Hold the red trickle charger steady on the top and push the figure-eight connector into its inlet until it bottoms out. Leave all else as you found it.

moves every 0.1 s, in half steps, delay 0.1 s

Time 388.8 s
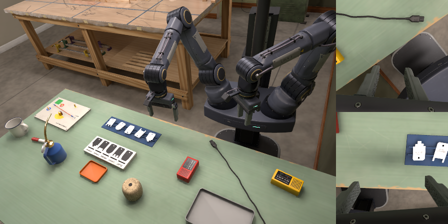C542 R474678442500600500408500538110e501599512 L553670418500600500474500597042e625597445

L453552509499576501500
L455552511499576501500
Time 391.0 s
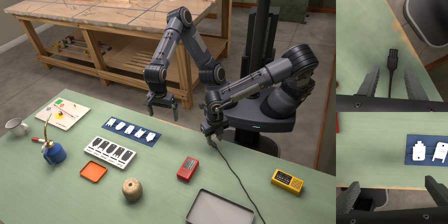C542 R474678442500600500408500538110e501599512 L527706424500600500592500539042e598613427

L503526503
L503512500
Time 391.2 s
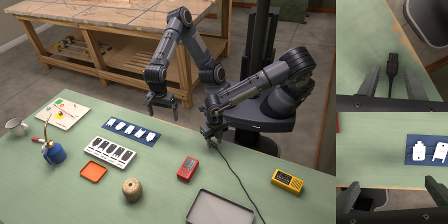C542 R473678442500600500408500538110e501599512 L527711424500600500592500539042e596615426

L503504500
hold
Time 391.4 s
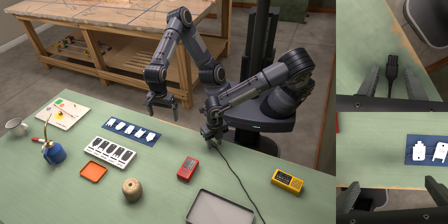C542 R474678442500600500408500538110e501599512 L527713424500600500592500539042e596615426

L501498501500500500460
L501498501500500500460
L501498501500500500460
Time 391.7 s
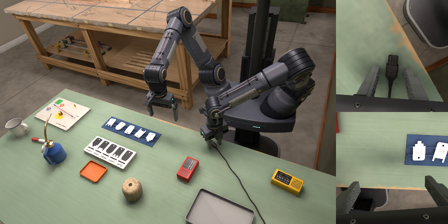C542 R474678442500600500408500538110e501599512 L527713424500600500592500539042e595615426

L503498500500500500463
hold
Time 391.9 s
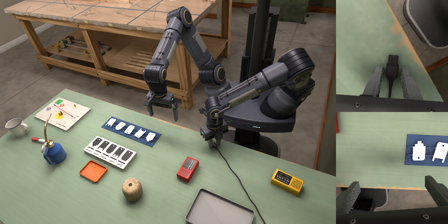C542 R474678442500600500408500538110e501599512 L527713424500600500592500539023e595615426

hold
L501500501
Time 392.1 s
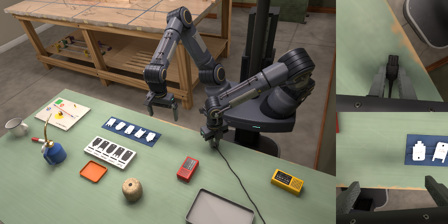C542 R474678442500600500408500538110e501599512 L527713424500600500592500539019e595615426

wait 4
R504498490500500500470 L503490500
R509498475503502500500 L503480497500498500500
R516500451507504499500 L500470483500486500500
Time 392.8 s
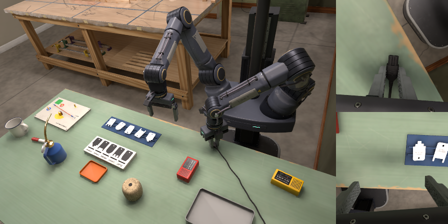C542 R474678441500600500408500538110e501599512 L527712424500600500592500539019e596615426

R521502427510506496500 L496468467500472500500
R527508404513506493500 L495476446500456500500
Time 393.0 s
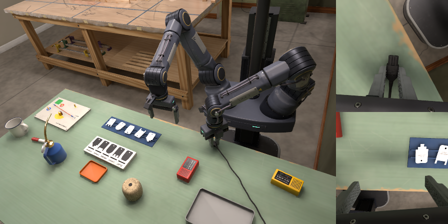C542 R475678437501600503408500540110e499600507 L527709423500600500590500543019e596615427

R530518393513508493500 L495488435500446500500
R531532386513508493500 L494496428499440501500
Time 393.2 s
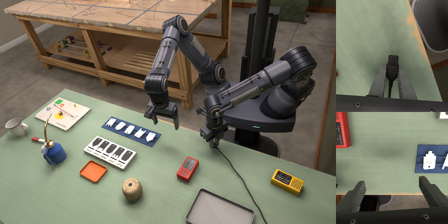C542 R477679427504600508409500542083e495604496 L526706417500600500583500556019e597615426

R533542384513508493500 L491498425499438501500
R533546384513508493500 L492502426500438500500
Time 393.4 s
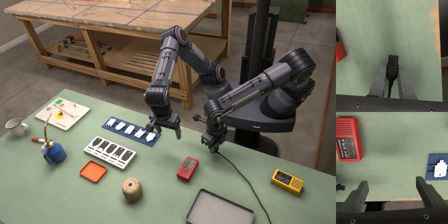C542 R481683411507599514411500545080e493614475 L525706408500600500564500577019e595617425

R530546390513508493500 L495502435500446500500
R527544401511508494500 L498502452497460500500
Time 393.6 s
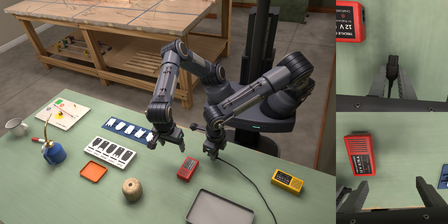C542 R484688399510598519412500548080e495624461 L524706400500600501546499589019e593619423

R522540417510506496500 L499502470499474501500
R516528442506504497500 L499500487499488501500
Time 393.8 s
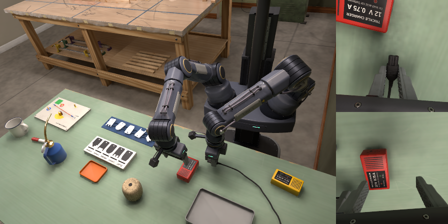C542 R486692391513597522413500550080e496630455 L523707396500600500536500593019e592620423

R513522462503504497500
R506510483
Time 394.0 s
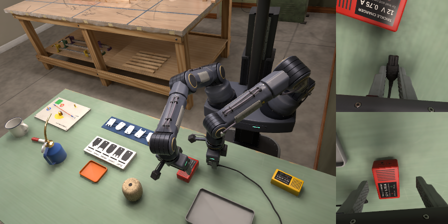C542 R488696383515596525414500552080e501644443 L523707394500600500531500595019e591621423

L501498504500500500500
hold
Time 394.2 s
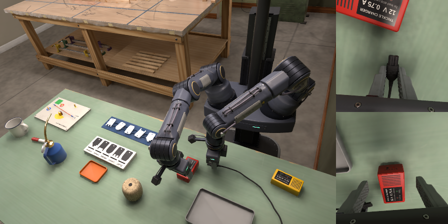C542 R489697382515596525415500552080e502646442 L523707394500600500531500595019e591621423

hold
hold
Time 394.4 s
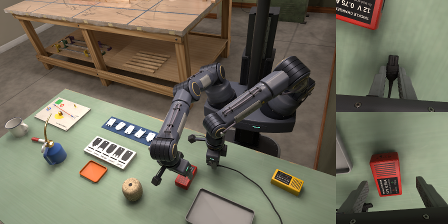C542 R489697382515596525415500552080e502646442 L523707394500600500531500595019e591621423

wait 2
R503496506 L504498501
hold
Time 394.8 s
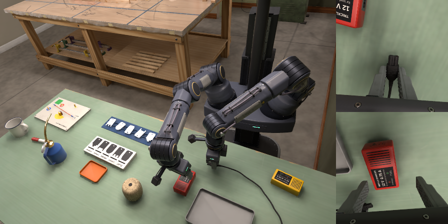C542 R489697381515596525415500552080e502646442 L523707394500600500531500595019e591621423

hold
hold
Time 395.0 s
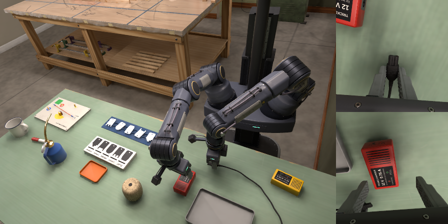C542 R489697382515596525415500552080e502645443 L523707394500600500531500595019e592621423

R508500500500496500500
R516504496500492500500
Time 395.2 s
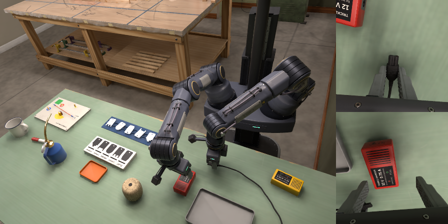C542 R489697382515596525414500552080e502645443 L523707394500600500531500595019e592621423

R519518490500492500500 L501498501
R513532487500494500500
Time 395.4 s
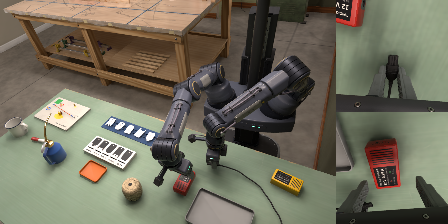C542 R490698381515596525413500549080e502645442 L523707394500600500531500595019e592621423

R507540487500496500500
R500542489
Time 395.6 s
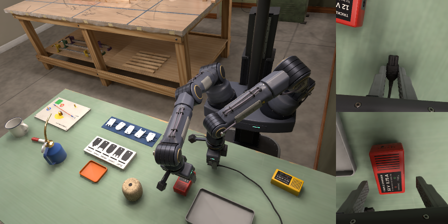C542 R491702379514596526412500548080e504648440 L523707394500600500531500595019e592621423

R499536493
R499528496499500501460
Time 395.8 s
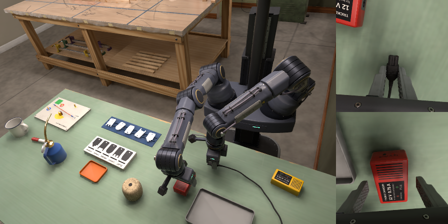C542 R491707378514596526412500547080e505653439 L523707394500600500531500595019e592621423

R500512500499500501460
R500504503500500500460
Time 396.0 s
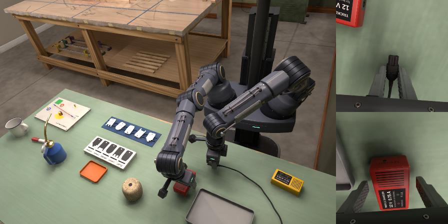C542 R491709377514596525412500547080e505655438 L523707394500600500531500595019e592621423

hold
R503498503500500500460
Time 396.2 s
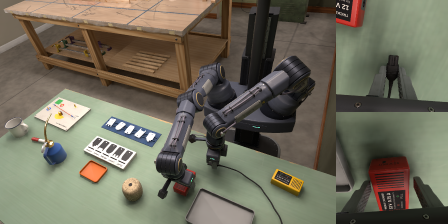C542 R491709377514596526412500547064e505656438 L523707394500600500531500595019e592621423

R503498503500500500460
R503498503500500500490
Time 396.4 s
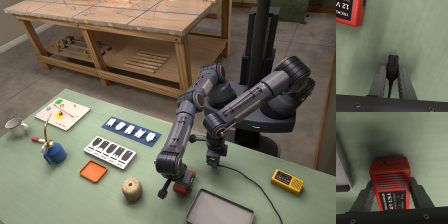C542 R491709377514596526412500547055e505656437 L523707394500600500531500595019e592621423

R501498507499508501490
R503500514499520501490
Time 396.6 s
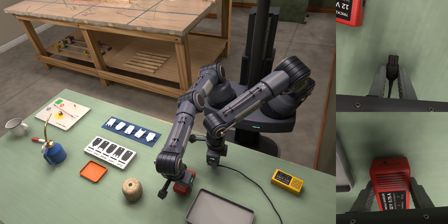C542 R491709377514596526412500548054e505657437 L523707394500600500531500595019e592621423

R501500524500540500500
R500500531500556500500
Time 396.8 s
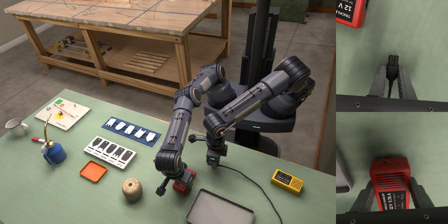C542 R491709379516596524417500556054e502651440 L523707394500600500531500595019e592621423

R500500537499568501500
R501500541500574500500
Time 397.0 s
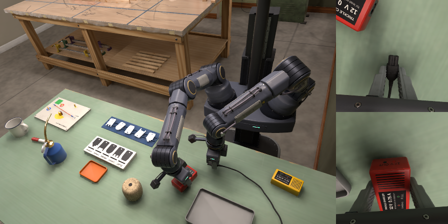C542 R490709383522596517437500578054e496641448 L523707394500600500531500595019e592621423

R501500544500578500500
R502500542500578500500e472440566
